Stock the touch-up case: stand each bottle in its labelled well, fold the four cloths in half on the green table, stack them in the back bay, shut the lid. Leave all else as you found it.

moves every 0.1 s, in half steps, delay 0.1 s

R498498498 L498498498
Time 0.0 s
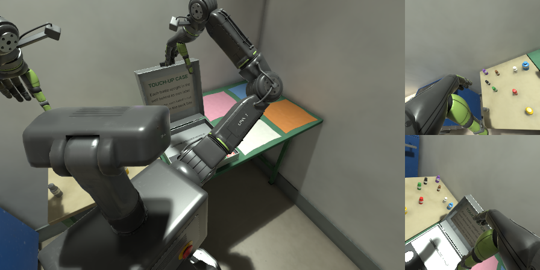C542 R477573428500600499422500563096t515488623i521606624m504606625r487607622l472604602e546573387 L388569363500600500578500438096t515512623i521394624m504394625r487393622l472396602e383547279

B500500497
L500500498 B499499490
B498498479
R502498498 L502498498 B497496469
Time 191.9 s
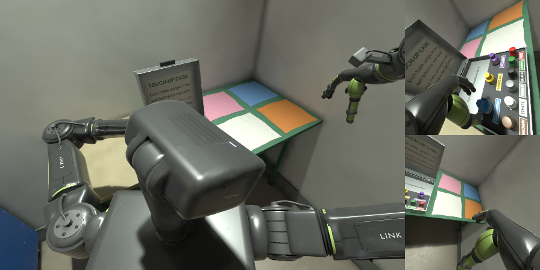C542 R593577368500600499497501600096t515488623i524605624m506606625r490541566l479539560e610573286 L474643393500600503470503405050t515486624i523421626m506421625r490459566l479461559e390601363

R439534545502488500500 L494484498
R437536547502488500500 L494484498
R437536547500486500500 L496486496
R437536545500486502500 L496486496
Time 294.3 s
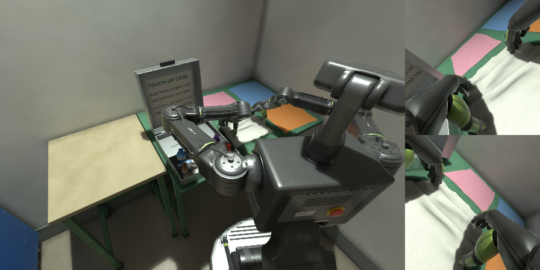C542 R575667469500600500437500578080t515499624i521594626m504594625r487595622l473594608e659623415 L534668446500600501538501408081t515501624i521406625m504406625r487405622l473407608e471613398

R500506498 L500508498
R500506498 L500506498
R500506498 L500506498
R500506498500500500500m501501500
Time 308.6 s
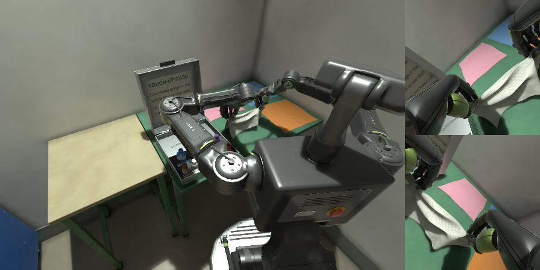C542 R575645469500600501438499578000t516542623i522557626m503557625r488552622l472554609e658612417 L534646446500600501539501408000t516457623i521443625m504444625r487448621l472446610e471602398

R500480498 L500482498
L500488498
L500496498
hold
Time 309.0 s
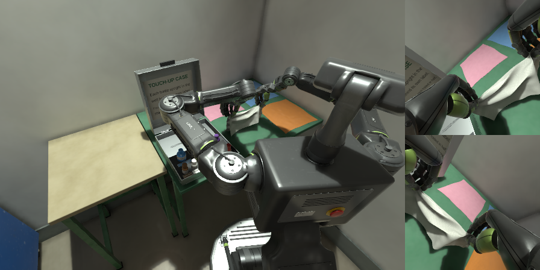C542 R575642469500600501438499578000t516542623i522557626m503557625r488552622l472554609e658610417 L534643446500600501539501408000t516457623i521443625m504444625r487448621l472446610e471600398

hold
hold
hold
hold
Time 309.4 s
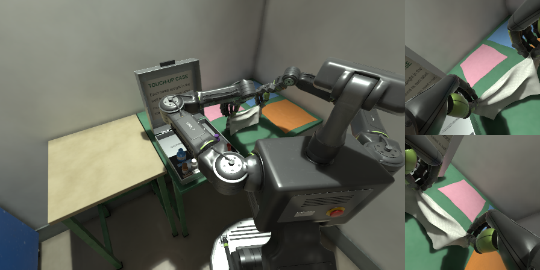C542 R575642469500600501437499578000t516542623i522557626m503557625r488552622l472554609e658610417 L534643446500600501539501408000t516457623i521443625m504444625r487448621l472446610e471601398

hold
hold
hold
hold
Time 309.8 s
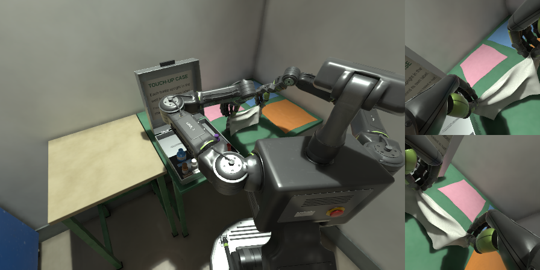C542 R575642469500600501437499578000t516542623i522557626m503557625r488552622l472554609e658610417 L534643446500600501539501408000t516457623i521443625m504444625r487448621l472446610e471601398

hold
hold
hold
hold
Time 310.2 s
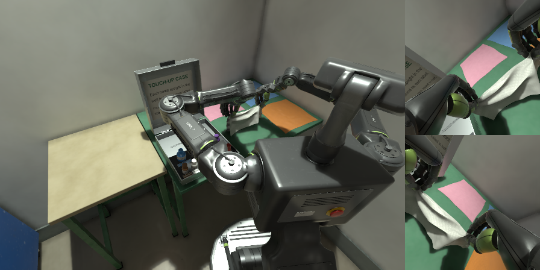C542 R575642469500600501437499578000t516542623i522557626m503557625r488552622l472554609e658610417 L534643446500600501539501408000t516457623i521443625m504444625r487448621l472446610e471601398

hold
hold
hold
hold
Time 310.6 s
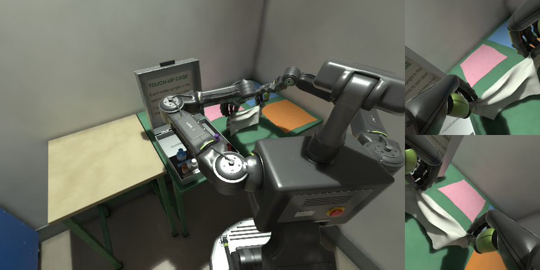C542 R575642469500600501437499578000t516542623i522557626m503557625r488552622l472554609e658610417 L534643446500600501539501408000t516457623i521443625m504444625r487448621l472446610e471601398

R504508494 L504508494
R507518487 L507518487
R511522483 L509522481e502504502
R511522481 L510522479
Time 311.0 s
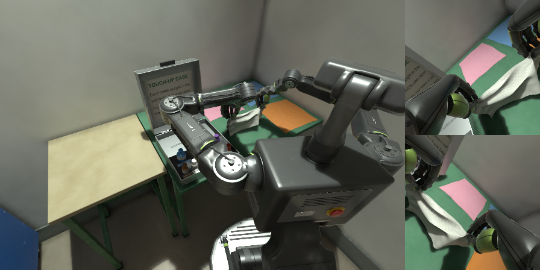C542 R576645467500600501437499578000t516542623i522557626m503557625r488552622l472554609e659611416 L535646444500600501539501408000t516457623i521443625m504444625r487448621l472446610e472602398

R512520477 L514520477
R514516475 L516518475
R516514475 L514516473
R514514473 L514514473
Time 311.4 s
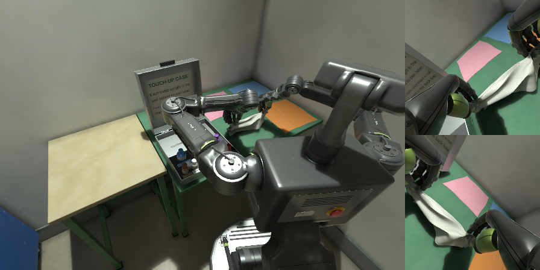C542 R579650462500600501438499578000t516542623i522557626m503557625r488552622l472554609e663614414 L538650439500600501539501408000t516457623i521443625m504444625r487448621l472446610e473603399

R514514475 L516514473
R514516475 L516516475
R514516475 L514518475e513494507
R512518475 L514518475e515482507
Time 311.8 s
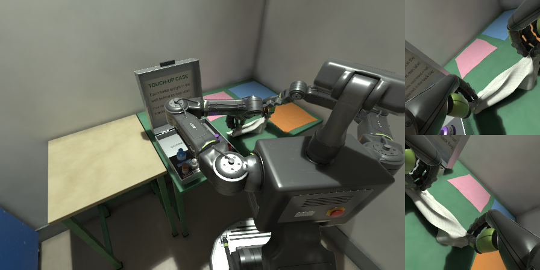C542 R582654457500600501437499578000t516542623i522557626m503557625r488552622l472554609e668616411 L541654434500600501539501408000t516457623i521443625m504444625r487448621l472446610e475605401

R512518477 L514518475e511492507
R512520477 L512518475e511504507
R512522479 L512522475e515510509
R510522479 L512522479e515498509
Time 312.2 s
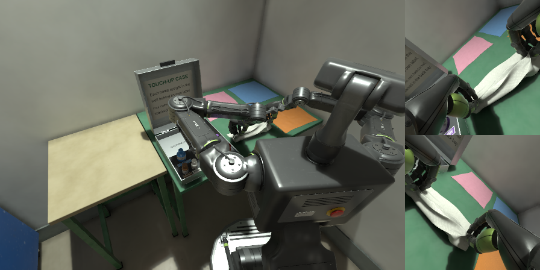C542 R585658452500600501438499578000t516542623i522557626m503557625r488552622l472554609e672618409 L544659429500600501539501408000t516457623i521443625m504444625r487448621l472446610e478604402

R510522479 L513522481e517490509
R511524481 L511524481e519498509
R509524485 L509524483
R505522488 L505522486
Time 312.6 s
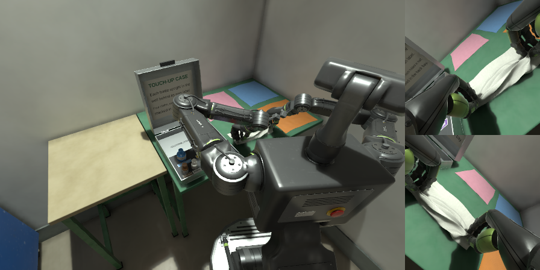C542 R587664448500600501438499578000t516542623i522557626m503557625r488552622l472554609e675621406 L547664425500600501539501408000t516457623i521443625m504444625r487448621l472446610e481603404

R501512490 L501512492
L500502496
hold
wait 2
R498486502 L498486500
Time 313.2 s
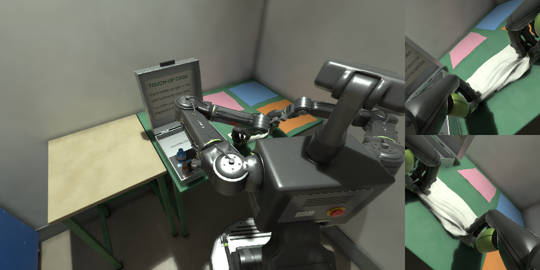C542 R588666447500600501437499578000t516542623i522557626m503557625r488552622l472554609e676622405 L547667423500600501539501408000t516457623i521443625m504444625r487448621l472446610e482605405

R498472504 L496472502
R496462504 L496462504
R494456502 L496456504
R494454504 L494454504e493454490
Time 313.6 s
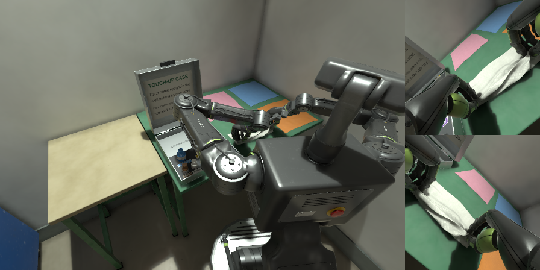C542 R587662448500600501438499578000t516542623i522557626m503557625r488552622l472554609e676620405 L547662424500600501539501408000t516457623i521443625m504444625r487448621l472446610e482603404

R494456504 L494456504e497442488
R494458504 L494458506e495456488
R494458506 L494460506
R495462508 L492462507
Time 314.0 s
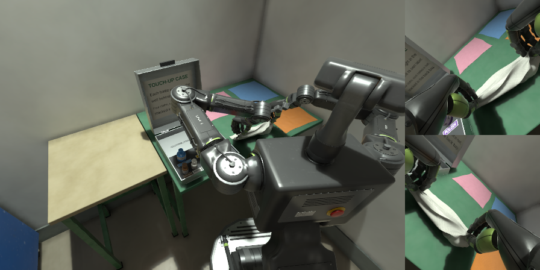C542 R586652449500600501437499578000t516542623i522557626m503557625r488552622l472554609e674616407 L546653426500600501539501408000t516457623i521443625m504444625r487448621l472446610e480593402

R493466509 L493464509
R491466511 L493468511
R491472513e489482509 L491474513
R489492515 L489492515
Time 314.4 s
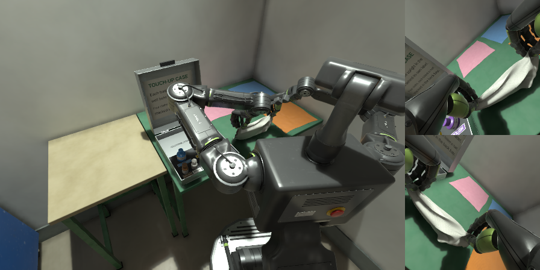C542 R585645452500600501438499578000t516542623i522557626m503557625r488552622l472554609e672613409 L545645428500600500539501408000t516457623i521443625m504444625r487448621l472446610e479589400

R487514517 L487512517
R487524519 L485524519
R485522519 L486522521
R484516523 L486518521
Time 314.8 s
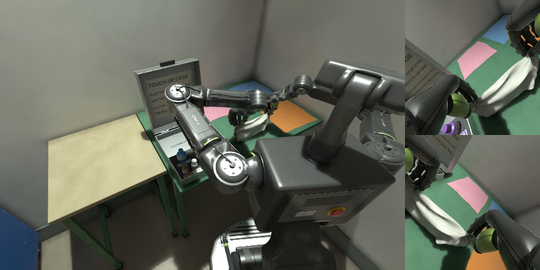C542 R582646456500600500437500578000t516542623i522557626m503557625r488552622l472554609e669613411 L542647432500600500539500408000t516457623i521443625m504444625r487448621l472446610e476591399

R484514525 L484514523
R484512523 L482512525
R484510525 L484510525
R482510525 L484512525
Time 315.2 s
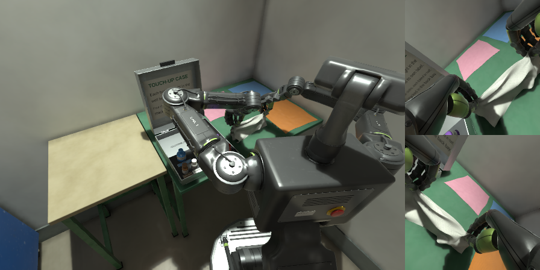C542 R579650462500600500437500578000t516542623i522557626m503557625r488552622l472554609e664615414 L539651438500600500539500408000t516457623i521443625m504444625r487448621l472446610e474594398

R484512525 L484512525
R484514525 L484512525
R484514525 L484514525
R484514523 L484514525
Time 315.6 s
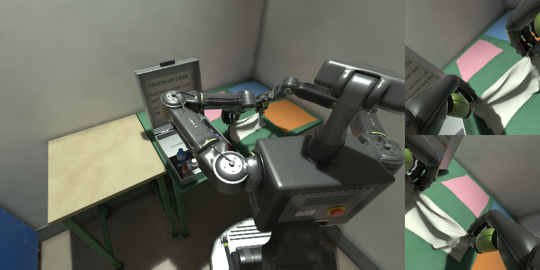C542 R575653468500600500437500578000t516542623i522557626m503557625r488552622l472554609e659616416 L535654444500600500539500408000t516457623i521443625m504444625r487448621l472446610e472596398

R484514523 L484514523
R486516523 L484516523
R486518523 L486518523
R486518521 L486520521
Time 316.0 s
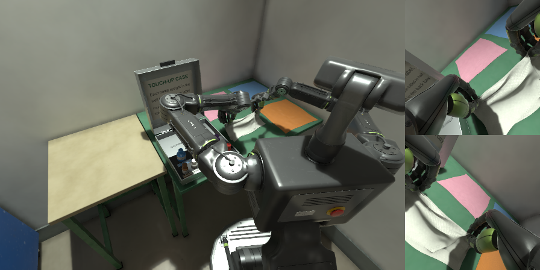C542 R572657474500600500437500578000t516542623i522557626m503557625r488552622l472554609e654618418 L532658450500600500538501408000t516457623i521443625m504444625r487448621l472446610e471599397

R488520521 L488520521
R488522521 L487520519
R489522519e480504506 L489522519
R489520515 L489522517
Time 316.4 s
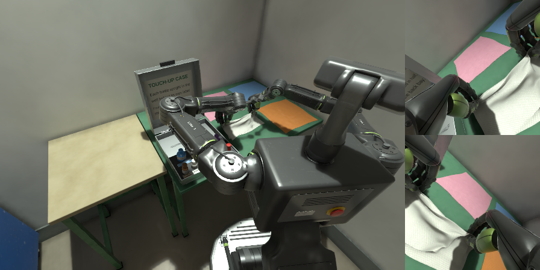C542 R569662479500600500437500578000t516542623i522557626m503557625r488552622l472554609e649620419 L529663455500600500538500408000t516457623i521443625m504444625r487448621l472446610e470602397

R493518513 L493520511
R496512504 L494510504
hold
R500496498
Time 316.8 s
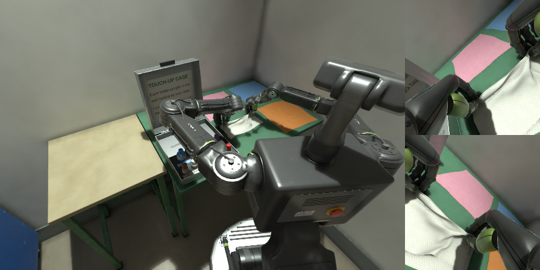C542 R567667482500600500437500578000t516542623i522557626m503557625r488552622l472554609e646621420 L527667458500600500538500408000t516457623i521443625m504444625r487448621l472446610e470605397

hold
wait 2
L502496500
R502496500
hold
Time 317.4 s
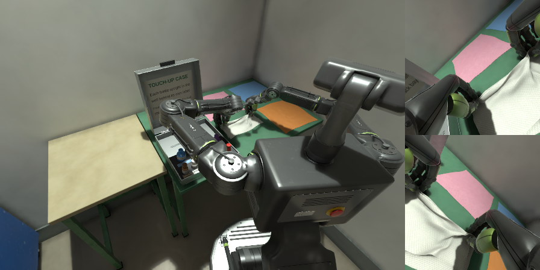C542 R567666482500600501437499578000t516542623i522557626m503557625r488552622l472554609e646621420 L527667458500600501538501408000t516457623i521443625m504444625r487448621l472446610e470605397

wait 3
Rt500506498 Lt500494498i500505498
R500496498t500502499i499496498m501498499r500502500l500503500 L502496498t500499500i500503500m500501500r500497500l500497500
Rt499494501i499501500m501502500r500507500l500507500 Lt499507501i500498500m500496500r500493500l500493500
R500496498t499492501i500503500m500503500r500508499 Lt499509501i500497500r500492500l500493500
R502496498t499492501i500504500m500503500r500507500l500506500 L500496498t499509501i500496500m500496500l500494500
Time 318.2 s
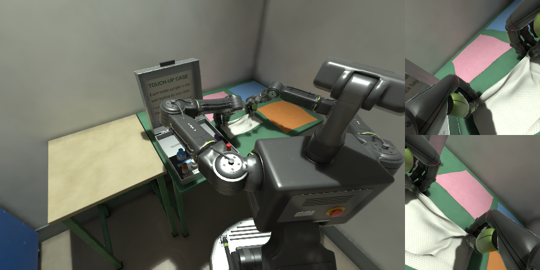C542 R567666482500600501437499578002t516541623i521557625m504557625r488554622l472556609e646621420 L527667458500600501538501408000t516459623i521443625m504444625r487446621l472444610e470605398

Ri500503500 Lt500504501
Rt500496500i500504500m500503500r500504500l500505500 Lt500504500i500496500m500496500r500496500l500495500
R500496498 L502496498
Ri500502500 Lt500502500
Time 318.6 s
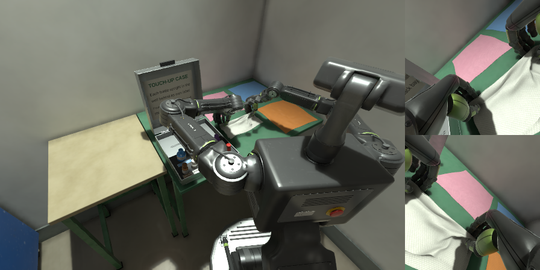C542 R567666482500600501437499578013t515533624i521561625m504561625r488561622l472563609e646621420 L527666458500600501538501408013t515467624i521439625m504440625r487439621l472437610e470605398

hold
Rt500497500i500503500m500503500r500503500l500503500 Lt500503500i500497500m500497500r500497500l500497500
R502496498 L500496498
R502492498t500494500i500505500m500505500r500506500l500505500 L500492498t500505500i500495500m500495500r500495500l500495500
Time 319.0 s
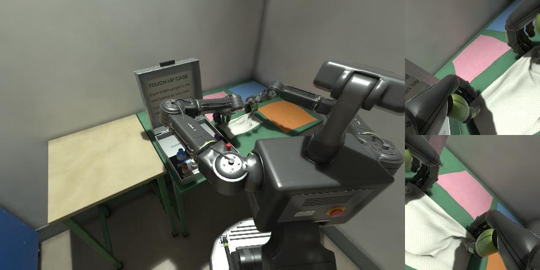C542 R567666482500600501437499578019t515530624i521564625m504564625r488564621l472567609e646621420 L527666458500600501538501408019t515470624i521436625m504436625r487435621l472433610e470605398

R500488498m500504500r500504500 L500488498t500504500r500496500
R500486498t500494500i500505500m500506500r500506500l500506500 L500486498t500506500i500495500m500495500r500494500l500495500
R500486498i500504500m500504500 L500486498
R502486498t500494500i500506500m500505500r500505500l500506500 L500486498t500506500i500495500m500495500r500495500l500494500
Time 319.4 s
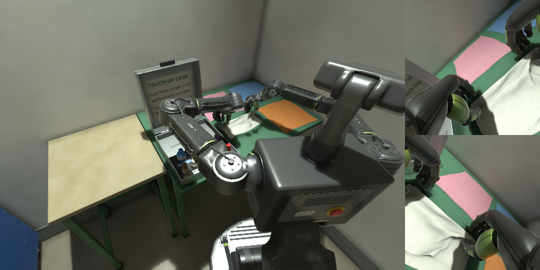C542 R567663482500600501437499578031t515524624i521569625m504570625r488570621l472572609e646620420 L527664458500600501538501408030t515476624i521430625m504430625r487430621l472428610e470604397

R502486498 L502486498
R502486498t500494500i500506500m500505500r500505500l500505500 L502486498t500506500i500494500m500494500r500495500l501494500
R500486498m500504500 L502486498r500496500
R500488498 L500488498
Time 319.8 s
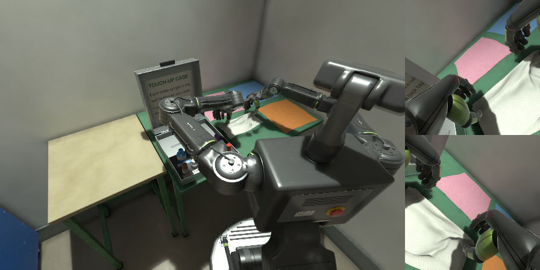C542 R567661482500600501437499578042t514518624i521576625m504575625r488576621l472578609e646619420 L527661458500600501538501408042t514481624i521425625m504425625r487424621l472422610e470603397

hold
hold
hold
R500500496504500504500t501498501i500502500m500503500r500503500l500503500
R500502494506500506500t501495501i500505500m500505500r500506500l501504500
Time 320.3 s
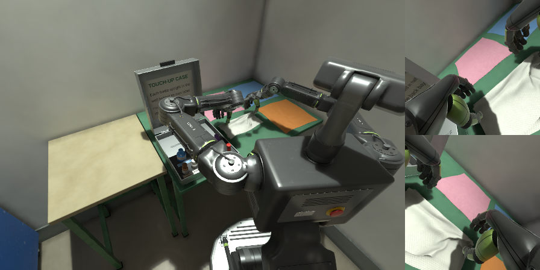C542 R567660482500600501437499578046t514517624i521577625m504577625r488577621l472579609e646618420 L527661458500600501538501408046t514483624i521423625m504423625r487423621l473420610e470602397

R502504494509500507500r500505500l501504500
R502504494509500507500t500495500i500504500m500504500r500505500l500505500
R499506492509500507500t500496500i500504500m500504500r500504500l500502500
R497506492509500507500t500495500i500505500m500505500r500505500l500505500
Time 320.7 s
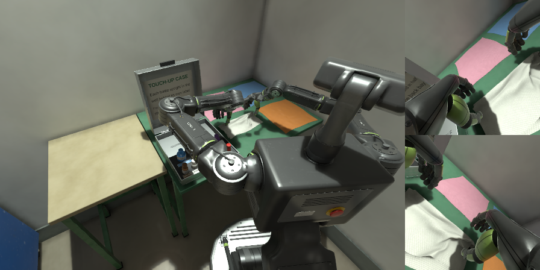C542 R567661481495600507438492578056t515512625i521582625m504582625r488583621l473584609e650621419 L527661458500600501538501408046t514483624i521423625m504423625r487423621l473420610e470602397

R500506494509500507500t500496500m500505500r500504500l501502500
R502506494509500507500t500495500i500505500m500505500r500505500l500506499
R499504492509500507500
R500504494506500506500r500502500
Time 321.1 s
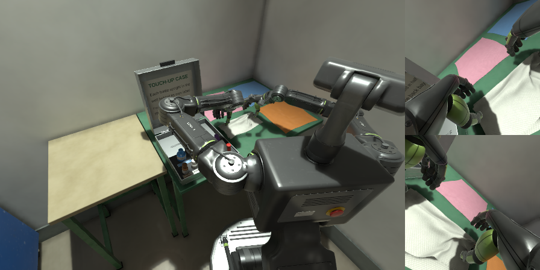C542 R566663480490599513438483577066t515507625i521587626m504588625r488588621l473589609e653624417 L527661458500600501539501408046t514483624i521423625m504423625r487423621l473420610e470602397

R500508496
R500510498502500502500
R500512498
R502510498
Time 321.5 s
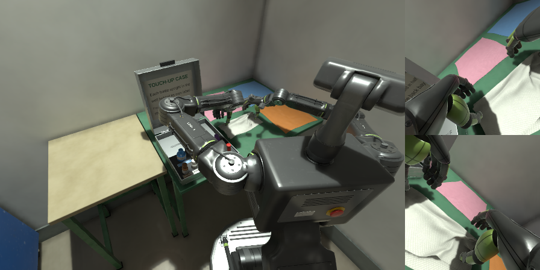C542 R566665480487598516439479576070t515504625i521590626m504589625r488590621l472592608e654627416 L527661458500600501539501408046t514483624i521423625m504423625r487423621l473420610e470602397

hold
hold
R504502494t500499499
R507500489
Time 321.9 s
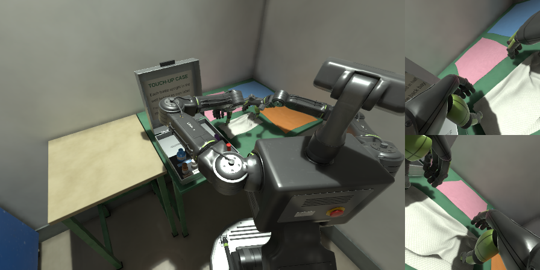C542 R566666480487598517439479576070t515505625i521590626m504589625r488590621l472592608e655627416 L527661458500600501539501408046t514483624i521423625m504423625r487423621l473420610e470602397

R509500487
R509500487t500497500e510494497
R507500487t500497500
R507500487t500496500
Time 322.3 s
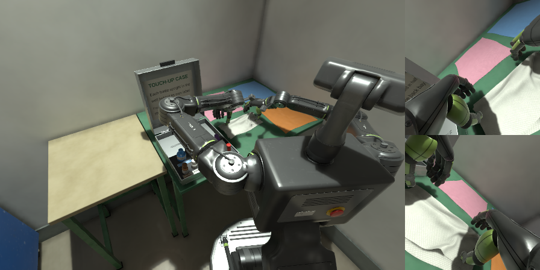C542 R568666478487598517439479576069t515506624i521590626m504589625r488590621l472592608e657627415 L527660458500600501539501408046t514483624i521423625m504423625r487423621l473420610e470602397

R509500487
R509500487
R509500487t500496500
R509500487
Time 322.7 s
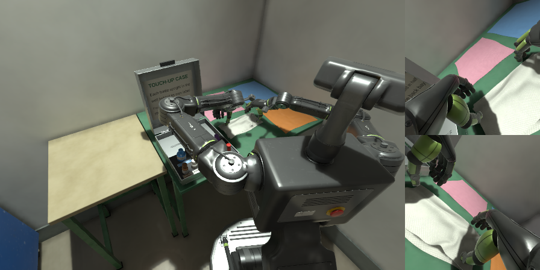C542 R569666475487598517439479576070t515505624i521590626m504589625r488590621l472592608e659627414 L527661458500600501538501408046t514483624i521423625m504423625r487423621l473420610e470602397

R509500487
R509500485t501496500
R507500487
R507500487
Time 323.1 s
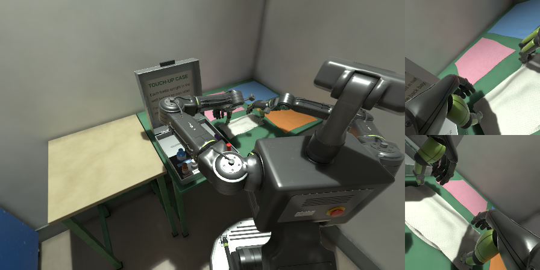C542 R571666473487598517439479576071t515503624i521590626m504589625r488590621l472592608e661627413 L527661458500600501538501408046t514483624i521423625m504423625r487423621l473420610e470602397

hold
hold
hold
R504488498t500498500 L504486498
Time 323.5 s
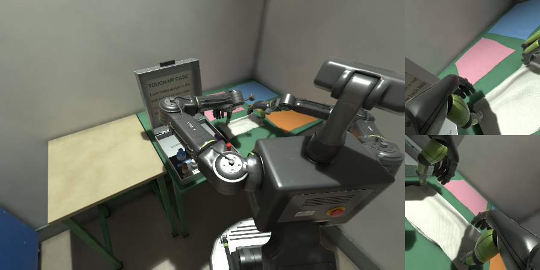C542 R572666472487598517439479576072t515503624i521590626m504589625r488590621l472592608e663627412 L527661458500600501539501408046t514483624i521423625m504423625r487423621l473420610e470602397

R508474499 L508472497
R514464503500500500500t500501500 L514464495
R522462504i500501500m500501500r500501500 L522466494t501503500i500497500m500497500r500497500l500497500e517478509
R533464510498500496500 L540470497
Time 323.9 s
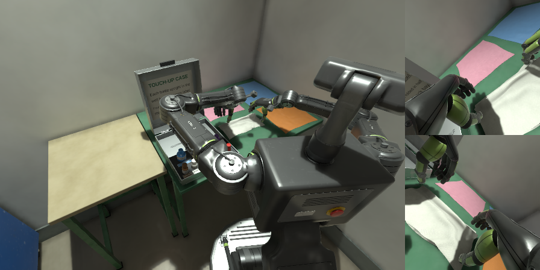C542 R574661472487598516439479576073t515502624i521590626m504589625r488590621l472592608e664625412 L529655458500600501539501408046t514483624i521423625m504423625r487423621l473420610e471600397

R545470515496500494500i500501500m500502500r500502500l500501500 L554478500500502500500t500505500i500495500m500495500r500495500l500495500
R554474518496500494500i500501500r500501500 L566482499
R558476520496500494500t499499500i500502500m500502500r500502500l500502499 L570484499t500505500i500495500m500495500r500495500l500496500
R558474520495500492500r500501500l500502499 L572484499500502500500t500504500r500496500l500497500e560488528
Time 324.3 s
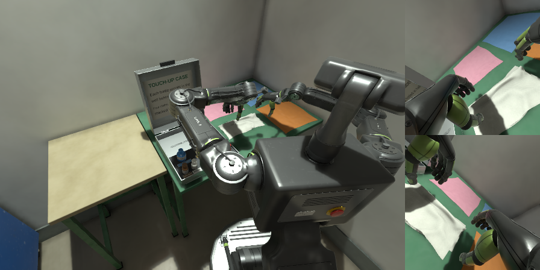C542 R584655476491599513438484577074t515503624i521591626m504591625r487592621l472592608e668620411 L541651458500600501538501407055t515488624i521418625m504418625r487418621l473415610e479597402

R558476520495500492500t500498500r500502500 L570486499t500505500i499495500m500495500r500495500l500497499e564486525
R558476520495500492500t500499500m500501500r500501500 L570486499t500504500r500496500l500497499
R558476522495500492500t500498500i500501500m500502500r500501500l499504499 L570484499500502500500t500505500i500496500m500496500r500496500l500496499
R556474522495500492500t500499500r500501500e512478493 L570484499t500505500i500496500m500496500r500496500l500497499
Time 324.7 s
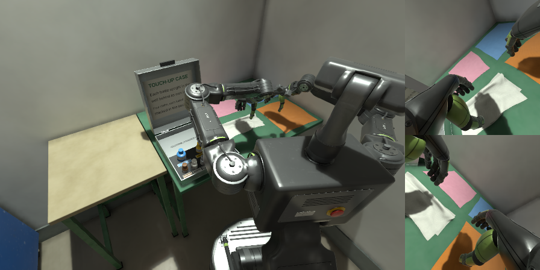C542 R598651480496599509437490577077t515501624i521592626m504592625r487593621l473591608e672616409 L557648458500600500537501407066t515493624i521413625m504413625r487412621l473411609e493594408

R556476520495500492500t500498500i500502500r500502500l499504498 L568486499t500505500i500495500m500495500r500495500l500496499
R554476518498500494500t500499500l500502499 L566486497500502498500t500504500i500496500m500496500r500496500l500496499
R549478516498500494500m500501500 L560486497t500504500i500496500m500496500r500496500l500496498
R539480513498500494500 L548488498
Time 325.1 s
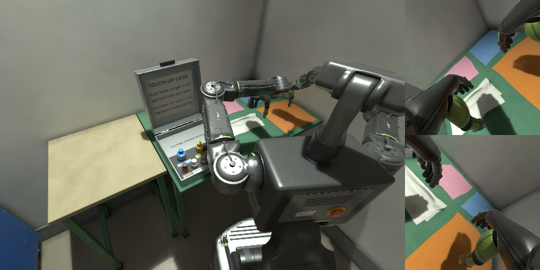C542 R611646485501600506437496577080t515499624i521594626m504594625r487595622l472596607e675613407 L573645458500600500536500407076t515499624i521407625m504408625r487407622l472405607e507594411

R527486508498500496500 L534492497502502500500
R512492503498500498500 L516494497
R502496500 Le508492499
hold
